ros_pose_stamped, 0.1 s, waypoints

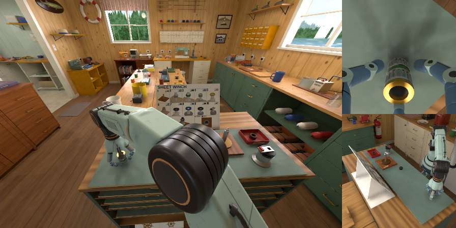R 412 427 40, 0 0 -100, -2 100 0, 52, tips 0 -34 147, 29 17 147, -30 17 147. Base. Head -2 34. Camera 70 207 523, 82 -3 -57, -4 -100 0
pose: {position: {x: 0.4125, y: 0.4274, z: 0.0400}, orientation: {x: -0.012, y: 1.000, z: 0.002, w: 0.002}}
gripper: {position: 0.0519}
thumb: {thumb_x: 0.0000, thumb_y: -0.0337, thumb_z: 0.1467}
index: {index_x: 0.0294, index_y: 0.0170, index_z: 0.1468}
middle: {middle_x: -0.0296, middle_y: 0.0169, middle_z: 0.1467}
base: {forward: 0.0000, left: 0.0000, turn_left: 0.000}
head: {pan: -0.039, tilt: 0.602}

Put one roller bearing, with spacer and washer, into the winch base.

pose: {position: {x: 0.4125, y: 0.4274, z: 0.0299}, orientation: {x: -0.014, y: 1.000, z: -0.001, w: 0.004}}
gripper: {position: 0.0520}
thumb: {thumb_x: 0.0000, thumb_y: -0.0338, thumb_z: 0.1467}
index: {index_x: 0.0299, index_y: 0.0168, index_z: 0.1467}
middle: {middle_x: -0.0298, middle_y: 0.0169, middle_z: 0.1466}
base: {forward: -0.0001, left: -0.0003, turn_left: 0.000}
head: {pan: -0.043, tilt: 0.601}
